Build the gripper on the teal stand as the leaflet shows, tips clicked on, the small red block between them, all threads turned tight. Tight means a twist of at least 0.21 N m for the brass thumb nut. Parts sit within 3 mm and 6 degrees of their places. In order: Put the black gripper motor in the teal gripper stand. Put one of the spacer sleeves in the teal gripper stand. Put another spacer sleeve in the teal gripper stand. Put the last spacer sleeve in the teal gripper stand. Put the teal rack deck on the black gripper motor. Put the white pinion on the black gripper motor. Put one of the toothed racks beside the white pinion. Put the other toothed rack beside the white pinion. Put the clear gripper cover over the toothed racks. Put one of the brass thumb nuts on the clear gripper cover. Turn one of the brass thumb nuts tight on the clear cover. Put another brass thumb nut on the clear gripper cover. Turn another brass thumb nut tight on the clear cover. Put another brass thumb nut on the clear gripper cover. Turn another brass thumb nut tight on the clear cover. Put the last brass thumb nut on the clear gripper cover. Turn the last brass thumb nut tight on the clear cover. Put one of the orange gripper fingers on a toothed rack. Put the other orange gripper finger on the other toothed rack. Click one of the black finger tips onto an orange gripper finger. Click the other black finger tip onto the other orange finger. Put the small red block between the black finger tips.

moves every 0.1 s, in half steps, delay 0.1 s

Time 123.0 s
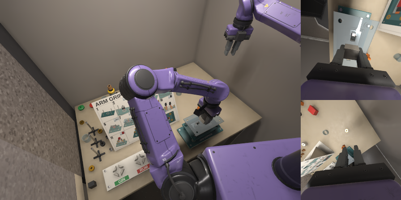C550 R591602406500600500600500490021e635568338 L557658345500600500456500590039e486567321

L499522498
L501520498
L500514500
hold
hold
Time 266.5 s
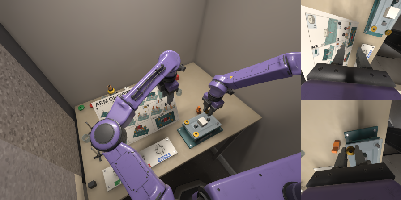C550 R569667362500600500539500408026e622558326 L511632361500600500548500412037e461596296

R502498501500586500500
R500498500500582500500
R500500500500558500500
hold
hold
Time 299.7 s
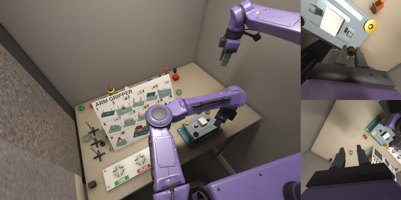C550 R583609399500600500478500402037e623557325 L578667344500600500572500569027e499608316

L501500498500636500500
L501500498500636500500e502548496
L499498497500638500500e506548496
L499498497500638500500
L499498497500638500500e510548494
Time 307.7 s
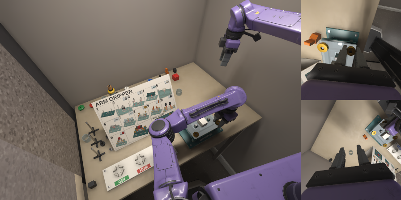C550 R583609399500600500478500402037e623557325 L578667344499600500532500405027e501629314

hold
hold
hold
hold
L500498500500500500510
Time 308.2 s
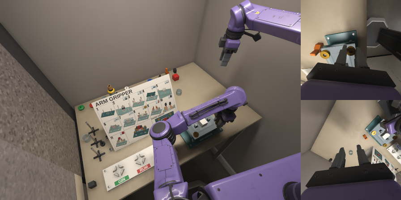C550 R583609399500600500478500402037e623557325 L578667344499600500511500401027e503632314

hold
hold
hold
L499500497500492500500
L499500497500454500500
L500500500500412500500e490472506
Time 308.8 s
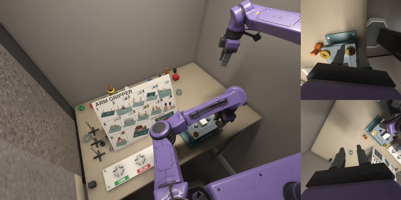C550 R583609399500600500478500402037e623557325 L578667344499600500514500401037e503631314

L500500500500380500500
L500500500500366500500e489458508
L498500499500362500500
L500500500500362500500e490454506
L500498500500362500500
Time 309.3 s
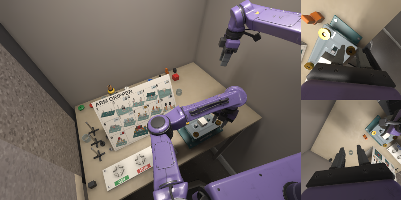C550 R583609399500600500478500402037e623557325 L578667344499600500585501448037e500623315

L500498500500362500500e494454504
L500498500500362500500
L500500500502362501500e496452503
L500500500502362501500
L500500500500362500500e498456499
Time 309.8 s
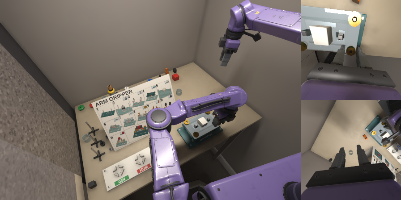C550 R583609399500600500478500402037e623556325 L578667344499600500589501545037e499612316

L500498500500362500500
L500498500501362498500e502452496
L500500500500362500500
L500500500500362500500e508448493
L500498500500362500500e511448492
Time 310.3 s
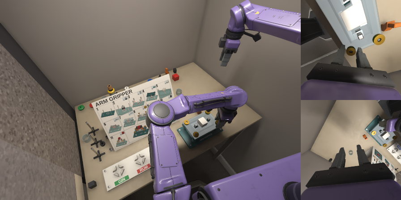C550 R583609399500600500478500402037e623556325 L578667344500600500508500600037e500602316

L500498500500362500500
L498498499500362500500e514448489
L498500499500362500500
L500500500500362500500e518452487
L500500500500362500500
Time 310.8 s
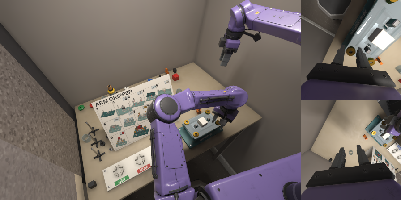C550 R583609399500600500478500402037e623557325 L578667344499600500419500559037e503590314

L500498500500362500500e526452484
L500498500500370500500
L500498500500408500500
hold
L500500500500484500500
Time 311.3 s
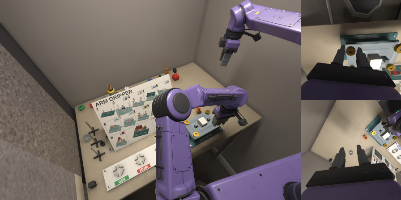C550 R583609399500600500478500402037e623556325 L578667344500600499403499475037e508580310

L499500502500496500463
hold
L500500500
hold
L500500500500508500500
L500500500500546500500e485520508
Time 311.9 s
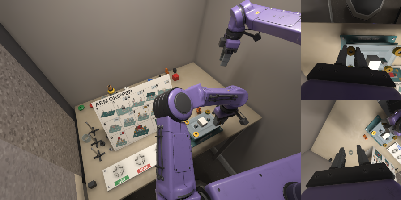C550 R583609399500600500478500402037e623556325 L578667344499600499404499471026e509579310

L500500500500590500500
L500500500500620500500e470550519
L500500500500634500500
L500500500500636500500e473556518
L500500500500638500500
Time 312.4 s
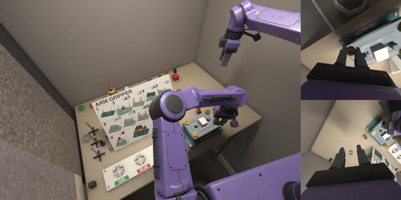C550 R583609399500600500478500402037e623557325 L578667344499600500405499532026e505586313

L500500500498638499500e479558514
L500500500498638499500
L500500500498638499500e484558510
L500500500498638499500e485560508
L500500500500638500500
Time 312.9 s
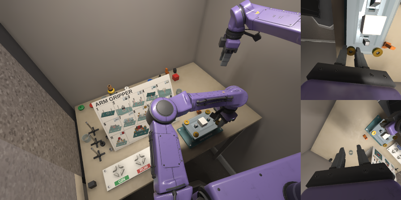C550 R583609399500600500478500402037e623556325 L578667344499600500477500597026e501597315

L500500500500638500500e491556504
L500500500498638499500
L501500498498638499500e496552503
L501500498498638499500e500554500
L501498498500638500500
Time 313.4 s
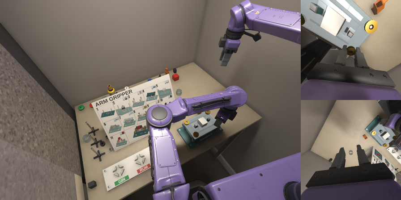C550 R583609399500600500478500402037e623556325 L578667344499600500571500571026e499608316

L501498498500638500500e505554498
L501498498500634500500
L499498497498620499500
L499498497498602499500e506538496
L498498499500590500500
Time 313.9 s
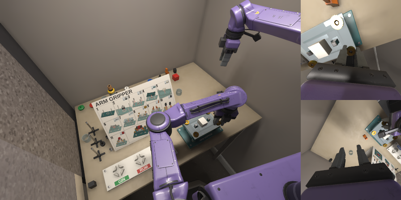C550 R583609399500600500478500402037e623556325 L578667344500600500598500480026e499619316

L498498499500586500500
L498498499500584500500e509532496
L498498499500584500500
L500498500500586500500
L500500500500586500500
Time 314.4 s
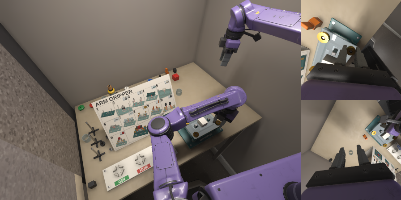C550 R583609399500600500478500402037e623556325 L578667344500600500567500426027e501626315

L500500500500586500500e510530494
L498500499500580500500
L498500499500556500500
hold
L500500500500514500500
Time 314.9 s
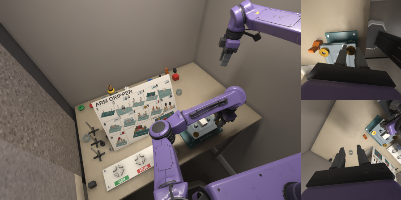C550 R583609399500600500478500402037e623557325 L578667344500600500517500401027e502631314

hold
hold
hold
L501500498500502500510
hold
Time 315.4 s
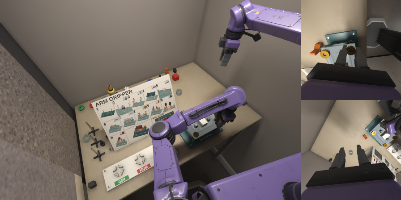C550 R583609399500600500478500402037e623557325 L578667344500600500512500401027e502631314

hold
L500500500
L493486501500498500500
L482460500500492500500e484472505
L457440501500482500500e462456505
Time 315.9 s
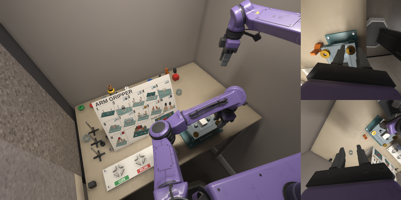C550 R583609399500600500478500402037e623557325 L577666344500600500512500401037e502631314

L426436501500470500500e431448499
L400438499500460500500e409446490
L386442499499456502500
L381442500497454501500
L381444500497452501500
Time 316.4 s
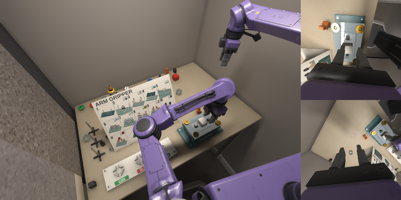C550 R583609399500600500478500402037e623556325 L560653344500600501535501406037e488621313

R496514494500496500500 L381444500497452501500e407444458
R486542484500490500500 L382444499499452502500e411448450
R474572471500484500500 L382444499500452500500e416450444
R466594460500480500500 L382444499500452500500e422454441
R461608453500476500497 L388446499499454502500
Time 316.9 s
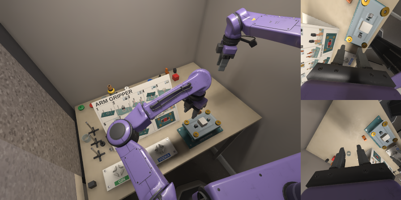C550 R581617396500600500484500401037e624556325 L535641344500600500565500424037e468610304

R458614450500476500500 L400452499497460501500
R459616452500474500500 L420462500497468501500
R459616452502474501500 L441472502500476500500
R459616452501474503500 L462482501499484502500
R460616451499476502500
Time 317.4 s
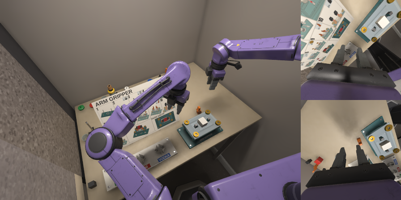C550 R572642386501600500503500400034e625558327 L517632345500600500582500443037e456602293

R463608454499476502500e474526520
R464598460500478500500 L498498499500500500500
R470580467500482500500
R478560473500488500500
R486538484502492501500 L500500500
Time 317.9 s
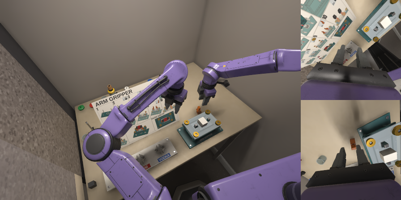C550 R564663377501600500518500402034e619563331 L515631344500600500583500444037e455601292

hold
R499506497
hold
hold
hold
hold
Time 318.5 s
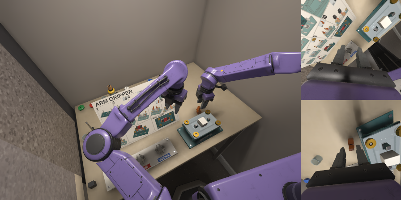C550 R563666376500600501521501402034e618565332 L515631345500600500583500444037e455601292

R500524500
R501548498500498500500
R499570497
R498574499
R498566499
R500552500
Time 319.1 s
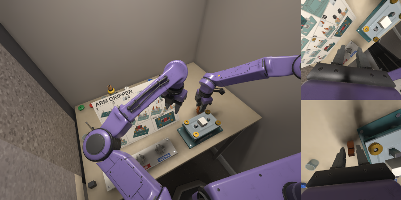C550 R563676376501600500522500402034e616570335 L515631345500600500583500444037e455601292

R501532498
hold
hold
R500502500500500500466
hold
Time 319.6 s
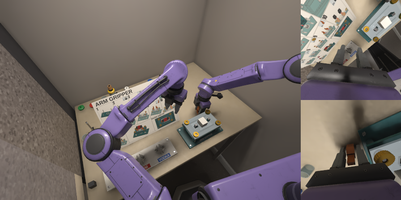C550 R563683376500600501522500402034e614573337 L515631345500600500583500444037e455601292

hold
hold
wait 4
R500470500
R500440500
R501406498e522450471
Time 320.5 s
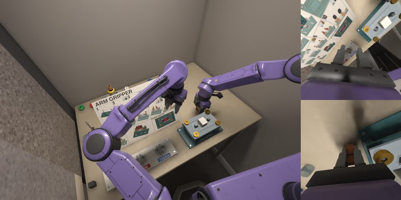C550 R563681376500600501522501402021e614573337 L515632345500600500583500444037e455601292

R503392490500498500500e525444463
R505390469498492499500e532438455
R508400444498486499500e537436449
R510420418498478499500e541438445
R513438403498474499500e541444445
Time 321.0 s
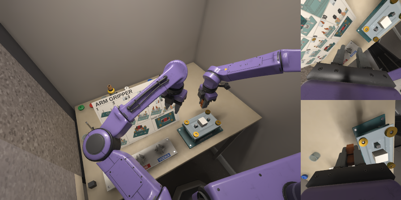C550 R564660370500600501527501404021e620561329 L515631345500600500583500444037e455601292

R515454404498474499500
R512464414498478499500
R509476433498484499500
R506484452498488499500
R506492471
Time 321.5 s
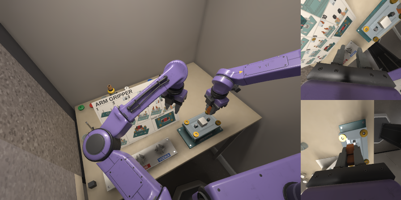C550 R566651352500600501542501409021e628551319 L515631344500600500583500444037e455601292

hold
hold
hold
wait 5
R498522499
R498542499
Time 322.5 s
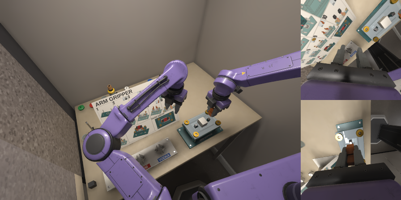C550 R567650350500600500544500410021e630550317 L515631345500600500583500444037e455601292

R498552499
R500546500
R500536500
R500528500
hold
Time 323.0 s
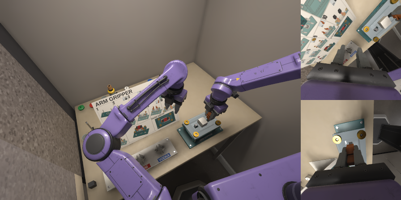C550 R566659350501600500544500410021e626553321 L515632345500600500583500444037e455601292

R501508498
hold
hold
hold
R500508500
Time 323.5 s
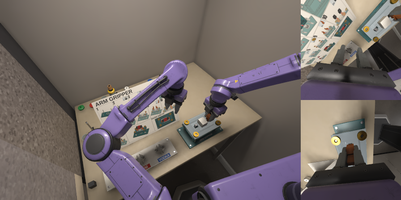C550 R566661350500600500544500410021e626554322 L515631345500600500583500444037e455601292

R500514500
R500518500
R500516500
R500512500
hold
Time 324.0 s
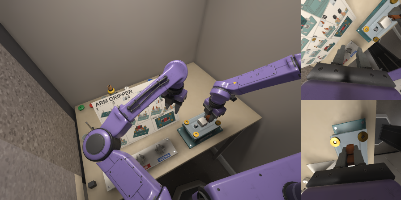C550 R566664350501600500544500410021e625555323 L515631345500600500583500444037e455601292

hold
R500500500
hold
hold
R500500500500500500510
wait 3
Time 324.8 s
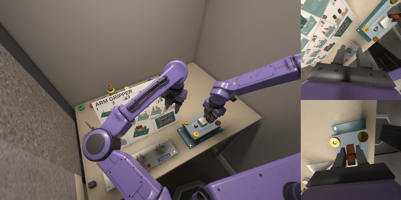C550 R566664350501600500544500410031e624555323 L515631345500600500583500444037e455601292

R500484500
R500454500e517482480
R504422497500506500500e530470463
R508400493500518500500e539464450
R521408486500542500500e542466447
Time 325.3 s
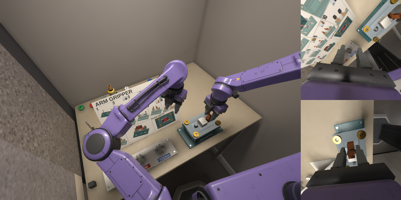C550 R567656350500600500542500409031e627552320 L515632345500600500583500444037e455601292

R533436479500574500500e549474456
R544466475500596500500e554486469
R549484473500606500500e546486467
R543496477500594500500e528486467
R532506480498572499500e510486471
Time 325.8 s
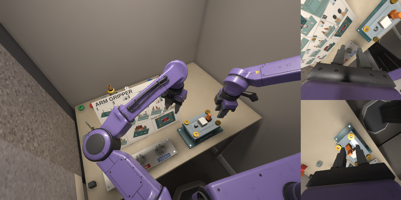C550 R574645345500600501485501401031e637547311 L515631345500600500583500444037e455601292

R520512488498546499500
hold
R503506499500508500500
hold
R501500498
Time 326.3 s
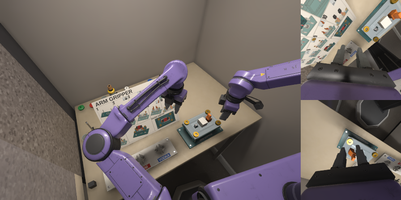C550 R578647343500600500459500409031e638545308 L515631345500600500583500444037e455601292

hold
hold
R500490500e502490501 L500490500e501494503
R500474500e500474500 L500474500e501478503
R500456500e502458501 L500456500e502460501
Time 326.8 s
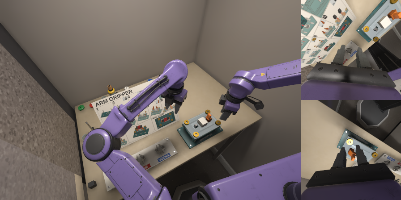C550 R578646343500600500459500409031e638545307 L515631345500600500583500444037e455601292

R500440500e504448497 L501442498e502444501
R500436500e504446497 L501436498e502440501
R500440500e502446496 L500440500e500442500
R500446500e501448498 L500446500e500446500
R500450500e500448500 L500450500e500448500
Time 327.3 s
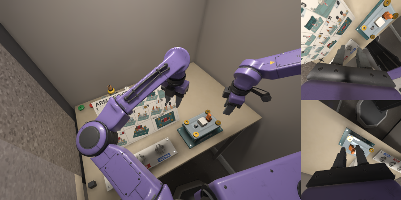C550 R578634343500600500459500409031e639535307 L515619344500600500583500444037e456590292

R500456500e496448503 L500456500e500454500
R500470500e495458506 L500470500e498466499
hold
hold
hold
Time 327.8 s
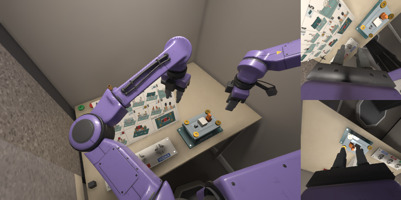C550 R578627343500600500459500409031e638526308 L515612344500600500583500444037e455581292

L500498500
hold
hold
B500500499
B500500490
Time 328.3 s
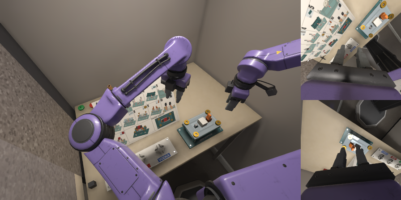C550 R578627343500600500459500409031e638525308 L515612344500600500583500444037e455581292

B500500475
R503500499 L504500502 B500500459
R506500501 B500500446
B500500436
R504500500 L504498500 B500500431
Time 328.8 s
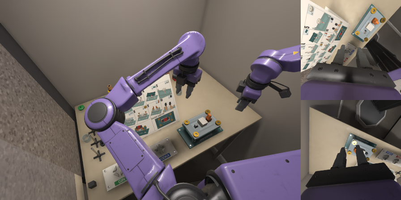C550 R591627342500600500447500415031e645525300 L529612352500600500575500434037e461581305

B500500431
B500500435
B500500442
B499500453
B499500468
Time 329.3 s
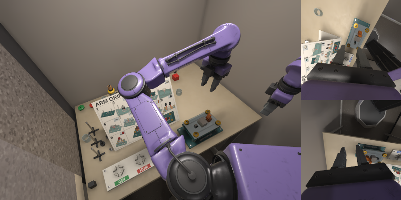C550 R614627335500600500429500430031e657525281 L557611359499600500557500418037e480581331

L496500500 B500500484
R494498502 L494500500 B505500496
B517500501
B532500502
B545500503
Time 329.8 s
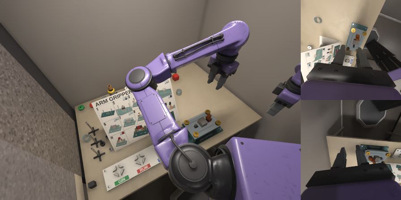C550 R618626336501600501425501433031e659525279 L562611363500600501553501415037e486581339

B553500503
R504504508 B558500502
B557500502
B552500501
B543500501
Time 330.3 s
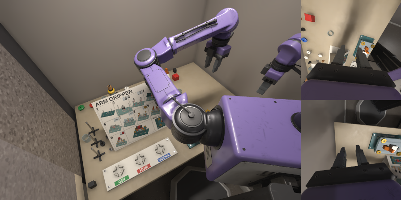C550 R623627367500600500426500433031e663525307 L567612394499600500553500415037e490581366

B530500500
B515500500
B504500503
B497500499
B492500498
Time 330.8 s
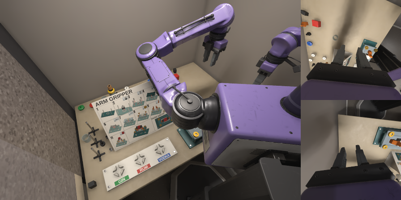C550 R624627376500600500426500433031e665526320 L567611402500600500554500416037e491581379

B491500498
R500500502
hold
hold
hold
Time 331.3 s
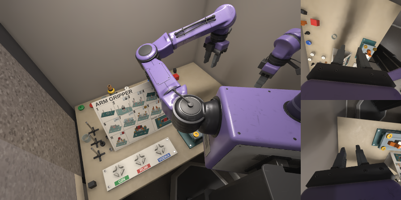C550 R624627374500600500426501433031e665525317 L568611400500600500553500415037e491581376

hold
hold
hold
hold
hold
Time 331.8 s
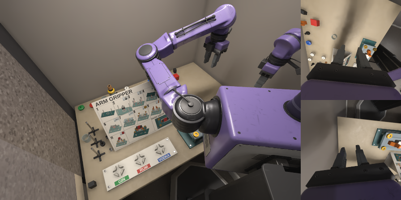C550 R624627374500600500426500433031e665525317 L568611400500600500553500415037e491581376

hold
hold
hold
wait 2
B498500500
B489500500
